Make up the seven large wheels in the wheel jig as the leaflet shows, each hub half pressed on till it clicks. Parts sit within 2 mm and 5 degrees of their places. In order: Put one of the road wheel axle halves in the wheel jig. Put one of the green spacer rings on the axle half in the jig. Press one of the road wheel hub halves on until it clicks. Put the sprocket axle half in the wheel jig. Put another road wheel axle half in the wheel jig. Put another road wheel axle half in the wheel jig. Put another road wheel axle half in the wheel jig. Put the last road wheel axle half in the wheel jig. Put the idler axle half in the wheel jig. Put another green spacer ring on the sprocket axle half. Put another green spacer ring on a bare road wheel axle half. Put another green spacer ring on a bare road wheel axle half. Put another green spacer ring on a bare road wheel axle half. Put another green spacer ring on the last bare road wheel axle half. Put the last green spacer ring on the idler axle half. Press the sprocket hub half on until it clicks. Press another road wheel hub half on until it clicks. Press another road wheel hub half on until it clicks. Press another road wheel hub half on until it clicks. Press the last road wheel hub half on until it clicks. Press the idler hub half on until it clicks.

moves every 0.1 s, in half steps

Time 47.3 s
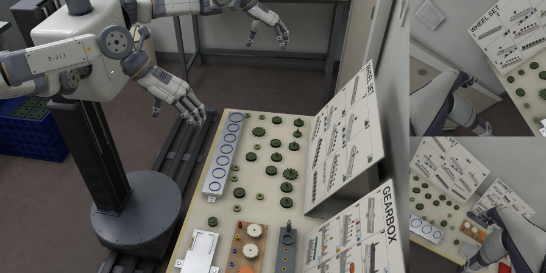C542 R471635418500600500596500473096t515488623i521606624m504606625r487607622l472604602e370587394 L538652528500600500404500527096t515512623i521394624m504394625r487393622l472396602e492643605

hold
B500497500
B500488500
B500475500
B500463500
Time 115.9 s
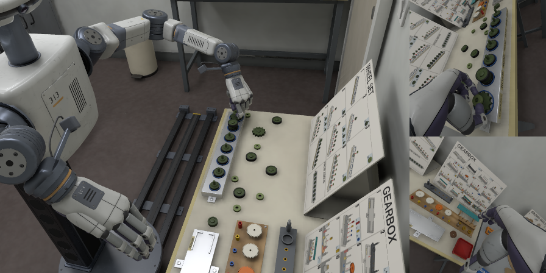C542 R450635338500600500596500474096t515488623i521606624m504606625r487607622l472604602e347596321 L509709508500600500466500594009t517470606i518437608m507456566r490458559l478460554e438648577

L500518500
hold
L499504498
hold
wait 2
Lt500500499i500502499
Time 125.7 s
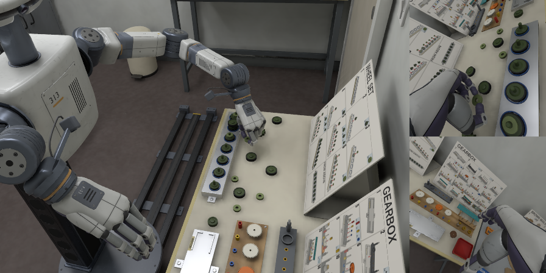C542 R450635338500600500596500474096t515488623i521606624m504606625r487607622l472604602e347596321 L515708470501600500460500592009t518470606i518437608m507456565r490459558l479460553e456659556

L419470484501524502500m500499497l500499498
L421492485499522503500
L438504488499518503500r500499499l500499499
L460506491498512501500
L480504496500506500500
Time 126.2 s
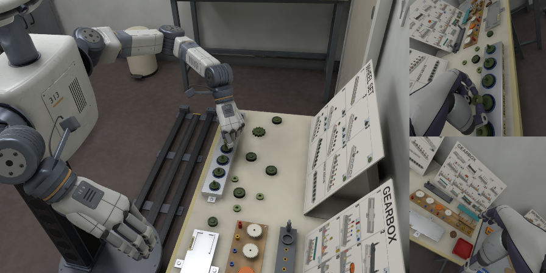C542 R450635338500600500596500474096t515488623i521606624m504606625r487607622l472604602e347596321 L499706467500600500475500597009t518470606i518437608m507455563r490458556l478459551e453658561

Lr499499499
hold
hold
L500504500
L500508500
L500516500
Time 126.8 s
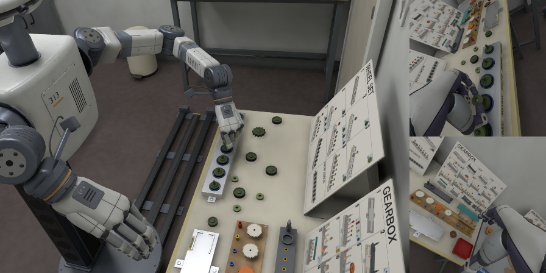C542 R450635338500600500596500474096t515488623i521606624m504606625r487607622l472604602e347596321 L499707467500600500475500597009t518470606i518437608m507455563r489457556l478459551e453658561

L500522500
L498524501
L498518501
L500510500
hold
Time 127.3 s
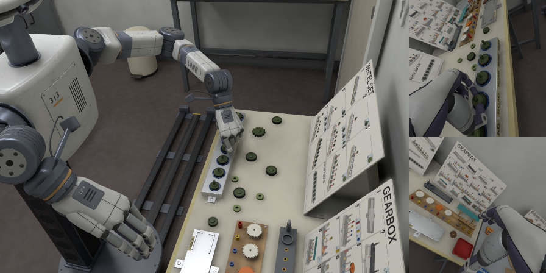C542 R450635338500600500596500474096t515488623i521606624m504606625r487607622l472604602e347596321 L498711467500600500475500597009t518470606i518437608m507455563r489457556l478459551e452660561

hold
Lt499496498i501505498
Lt500499499i500502499
Lt500501500i500499500
L499496498t500504500i500497500
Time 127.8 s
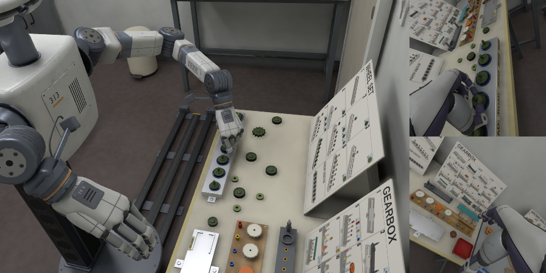C542 R450635338500600500596500474096t515488623i521606624m504606625r487607622l472604602e347596321 L498711467500600500475500597010t518470606i518436608m507455563r489457556l478459551e452660561

L502480495500502500500t500506502i500496500
L503464487500506500500t500504500e514484493
L506466471500514500500t499501500i499497500m500501505r500500503l500501504
L506480453500524500500m500502507r500501504l500501503
L509496442500530500500m500501507r500502507l501502506
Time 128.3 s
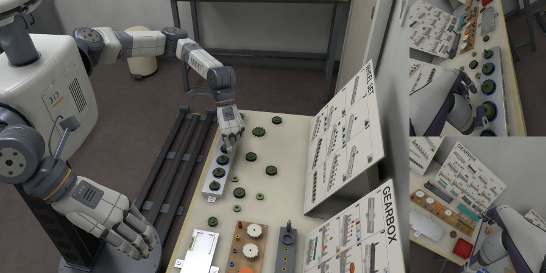C542 R450635338500600500596500474096t515488623i521606624m504606625r487607622l472604602e347596321 L499705461500600500485500599016t517475607i517431608m507457567r490458559l478459554e457658556

L512508438500532500500m500500506r500501504l501500503
L511518437500532500500r500500503l500500503
L509522436500532500500m499500503r500500502l500500502
L509522436500532500500
L511520441500528500500r500500502
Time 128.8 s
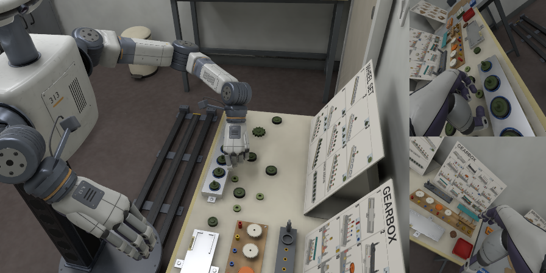C542 R450635338500600500596500474096t515488623i521606624m504606625r487607622l472604602e347596321 L502709445500600500514500599016t517475607i517431608m506457574r490459564l478460558e466663537

L508516452500524500500l501500501
L505512469500516500500r500500501
L504506485r500501501
hold
hold
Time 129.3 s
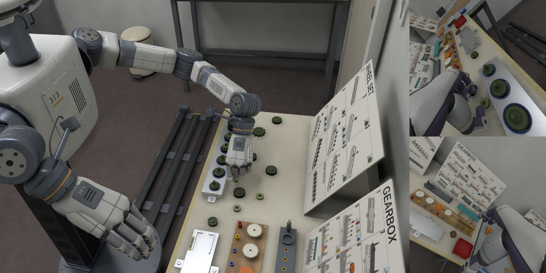C542 R450635338500600500596500474096t515488623i521606624m504606625r487607622l472604602e347596321 L504712437500600500526500596016t517475607i517431608m506457574r490460566l479460559e469665527

hold
hold
hold
L498512501
L498526501
L500534500500502500500
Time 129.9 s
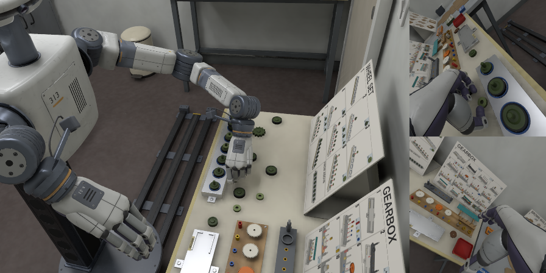C542 R450635338500600500596500474096t515488623i521606624m504606625r487607622l472604602e347596321 L504715437500600500526500596016t517475607i517431608m506457574r490460566l479460559e468666528

L500532500
L500524500
L500514500t501495500i501505500
L500506500
Li500505500
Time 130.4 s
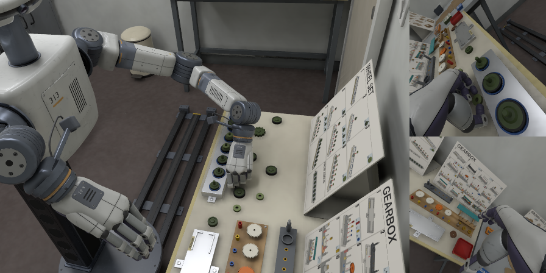C542 R450635338500600500596500474096t515488623i521606624m504606625r487607622l472604602e347596321 L504720437500600500527500596010t518471607i518435608m506457574r490460566l479460559e468668527

Li500505500
hold
Lt499502499i500501499
Lt500499498i501502498m500499499r500500498l500500499
Lt500496498i501504498m501500497r500500497l500500497
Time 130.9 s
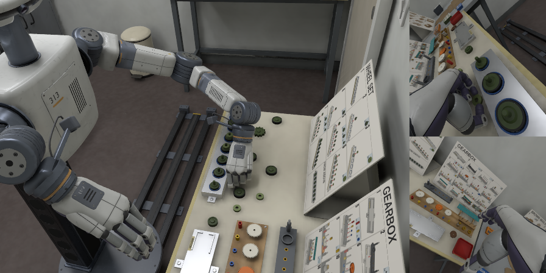C542 R450635338500600500596500474096t515488623i521606624m504606625r487607622l472604602e347596321 L504720438500600500527500596009t518471606i518437607m506457573r490460565l479460559e468668527

L499498503500498500500
L496480506500494500500t500495499i500506499m500500497r500500497l501499497
L492458515500486500500t501495498m500500497r500500497e501478533
L488434526500476500500t501494498i501507498m500500497l501499498e498466555
L482424536500468500500m500500497r500499497l500500498
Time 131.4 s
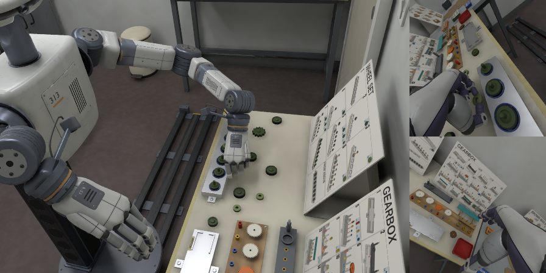C542 R450635338500600500596500474096t515488623i521606624m504606625r487607622l472604602e347596321 L502710442500600500514500599008t518470607i518438608m507457568r490460561l479459555e467664533

L480446541500464500500m500500497l500500498
L478478542500462500500
L478500542500462500500t500494497m500500497r500499498l500499498
L480506537500464500500
L485506528498472501500
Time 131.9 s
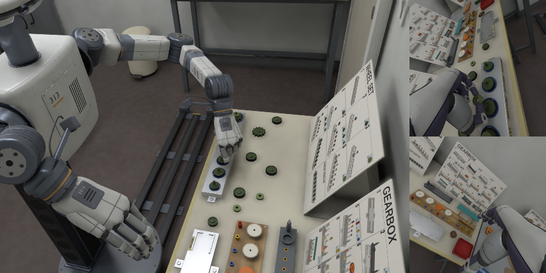C542 R450635338500600500596500474096t515488623i521606624m504606625r487607622l472604602e347596321 L496706452500600500481500598008t518470607i518438608m506457564r490459557l478458552e461660549

L489504519499482503500m500499499r500499498
L494502510500492500500
hold
hold
hold
L503504501
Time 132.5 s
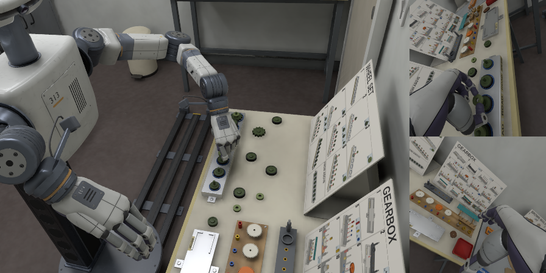C542 R450635338500600500596500474096t515488623i521606624m504606625r487607622l472604602e347596321 L495706454500600500475500597008t518470607i518438608m506456563r490458556l478458551e458660553

L503508501
L501516502
L500520500500498500500
L500520500
L500518500
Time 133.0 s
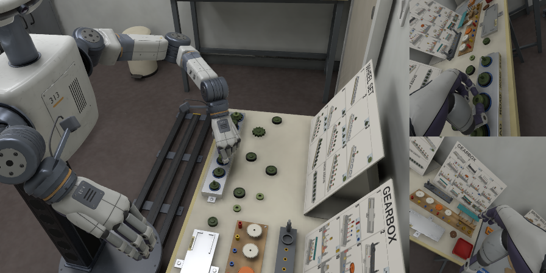C542 R450635338500600500596500474096t515488623i521606624m504606625r487607622l472604602e347596321 L495710454500600500475500597008t518470607i518438608m506456563r490458556l478458551e458662553

hold
hold
L500500500
hold
Lt500496498i501505497m500499500r500499500
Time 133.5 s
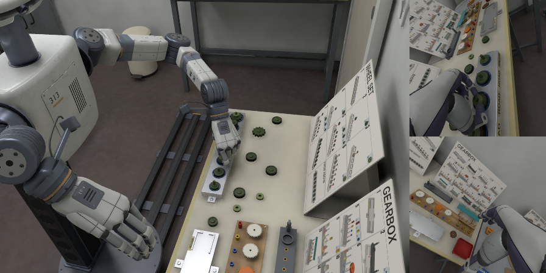C542 R450635338500600500596500474096t515488623i521606624m504606625r487607622l472604602e347596321 L495711454500600500475500597008t518470607i518438608m506456563r490458556l478458551e458662553

Lt500499499i500502499m500499500
Lt500501500i500499500m500501500r500501500
Lt500504500i500497500m500501500r500501500
L500496500t499506500i499495500
L502480499t499506500i499494499m500501505r500500503l500501501
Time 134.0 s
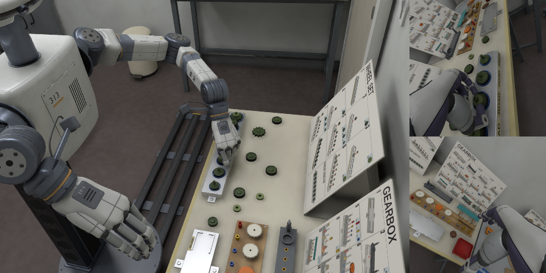C542 R450635338500600500596500474096t515488623i521606624m504606625r487607622l472604602e347596321 L495711454500600500475500597014t518474607i517435608m506456563r490458556l478458551e458662553

L505466496500498500500t499502500i499496500m500501507r500501504l501502505
L517468476500492500500i500499500m500501507r500501507l500501504
L532480456500486500500m500499506l500501502
L548496434501478502500t500499500r500501504l500500502
L558508423500472500500r500500502
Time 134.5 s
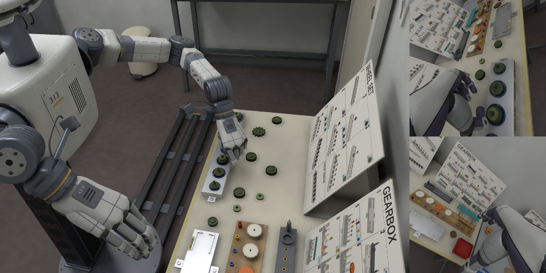C542 R450635338500600500596500474096t515488623i521606624m504606625r487607622l472604602e347596321 L501705446499600500465500594017t517476607i517431608m506456573r490460564l478460556e463662544

L560518417502470499500m500500501r500500502
L560522417502470499500l500500502e528510408
L559522415499470498500e524510404
L557520421499472498500e518508409
L545518438499478498500l501500501
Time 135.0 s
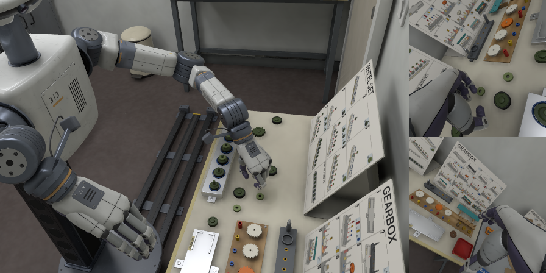C542 R450635338500600500596500474096t515488623i521606624m504606625r487607622l472604602e347596321 L517710424499600500442499581016t517475607i517431608m506456574r490460566l478460559e470666520

L532512460501486497500l501501501
L514506482
L504502494499498498500
hold
L500500500
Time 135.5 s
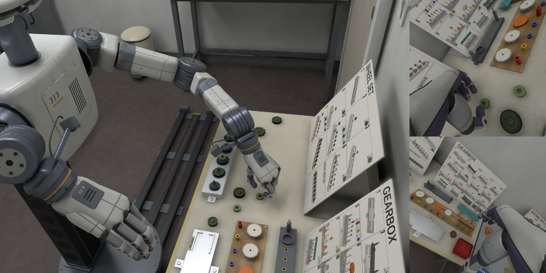C542 R450635338500600500596500474096t515488623i521606624m504606625r487607622l472604602e347596321 L521712419500600500437500577016t517475607i517431608m506456574r490460566l479461560e471666513

L500502500
L500512500
L499524503
L498532501
L498532501
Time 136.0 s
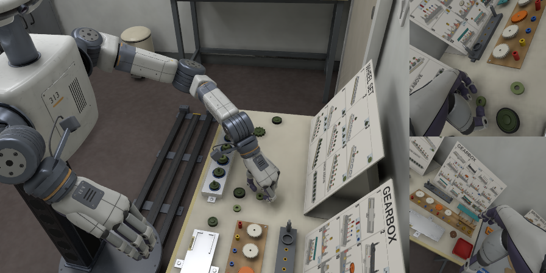C542 R450635338500600500596500474096t515488623i521606624m504606625r487607622l472604602e347596321 L521717419500600500437500577016t517475607i517431608m506456574r490460566l479461560e470668513

L500524500
L500516500t500495500i500505500
L500508500
L500502500500498500500i500505500
Li500505500
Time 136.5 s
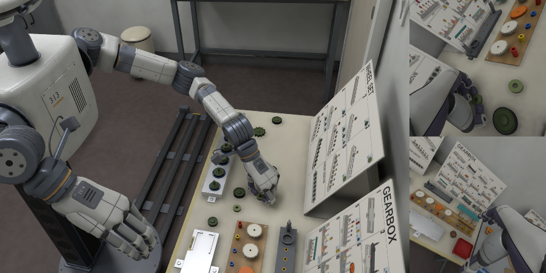C542 R450635338500600500596500474096t515488623i521606624m504606625r487607622l472604602e347596321 L521720419500600500436500577010t517471607i518436608m506457574r490460566l479461560e470669512

Lt500502500i500501500
Lt500500499i500502499r500500499l500500499
Lt501497498i501503498m500500497r500500497l500500498
Lt501495498i501505498l501500497
L501498502t500496498m500500497r500500497
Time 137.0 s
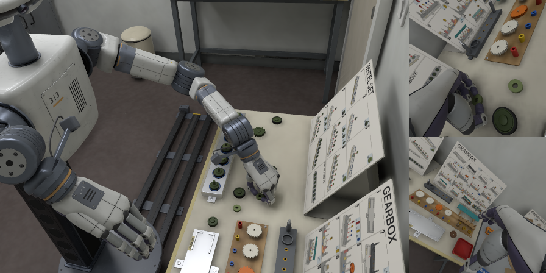C542 R450635338500600500596500474096t515488623i521606624m504606625r487607622l472604602e347596321 L521720419500600500436500577008t518470606i518437607m507456571r491460563l479461557e470669512

L499482503t500495498i501507498m500500497r500500497l501499497
L494460505500498500500m500500497
L475436517500490500500t500495498m500500497r500500497l500500498
L451428535500480500500m500500497l500500498
L428446553500470500500m500500497r499500497l500500498e491492564
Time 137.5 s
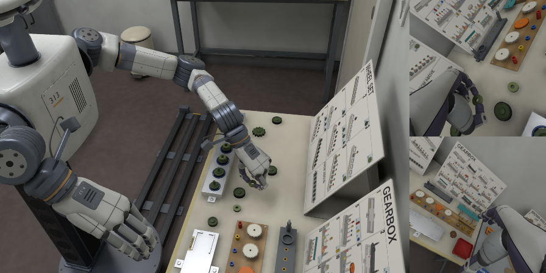C542 R450635338500600500596500474096t515488623i521606624m504606625r487607622l472604602e347596321 L514707424500600500429500570008t518470606i518437608m507456566r491460559l479460553e470667518

L414472565500464500500e483504566
L409494569501462502500m500499497r500499498l500499498e476516561
L414504565501462502500e474520551
L433506549501470502500
L454508534501480502500r499499499l500499499
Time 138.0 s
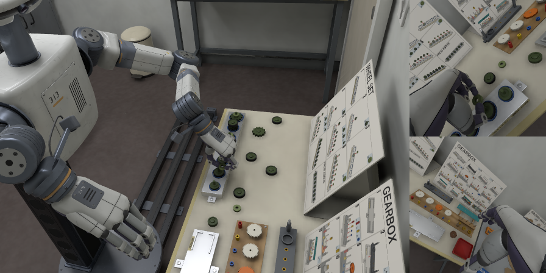C542 R450635338500600500596500474096t515488623i521606624m504606625r487607622l472604602e347596321 L493705439501600499411501545008t518470606i518437608m507455563r491459557l479459551e464670533

L477506516
L492504506503496501500
Li501508496r500498500
hold
hold
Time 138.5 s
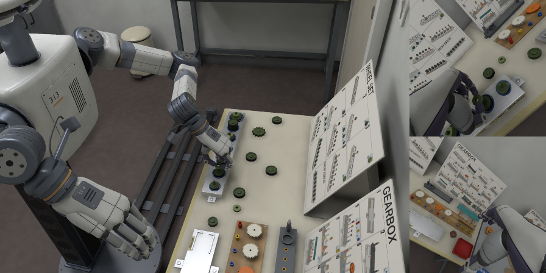C542 R450635338500600500596500474096t515488623i521606624m504606625r487607622l472604602e347596321 L492706441500600500409500543008t518470606i518437608m507455563r490457556l478459551e463671534

L500504500
L500508500
L500516500
L500522500
L498522501
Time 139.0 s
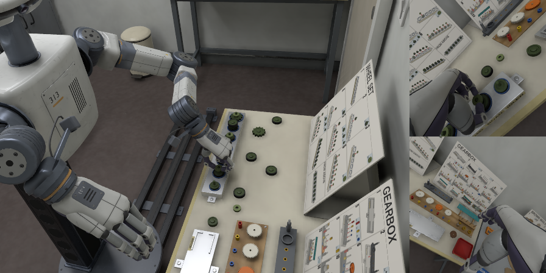C542 R450635338500600500596500474096t515488623i521606624m504606625r487607622l472604602e347596321 L492710441500600500410500543008t518470606i518437608m507455563r490457556l478459551e462672534

L498518501
L500510500
hold
hold
Lt499496498
hold
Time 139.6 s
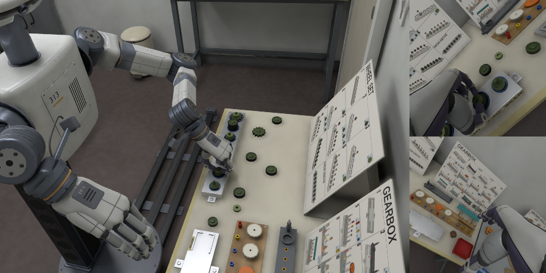C542 R450635338500600500596500474096t515488623i521606624m504606625r487607622l472604602e347596321 L491711441500600500410500543008t518470606i518437608m507455563r490457556l478459551e462673534

Lt500498499i501504498
Lt501500500i500501500
Lt500502500i500498500
Lt499505501i499496500
L503492496t498506500i499494499m500501503r500501502l500501501
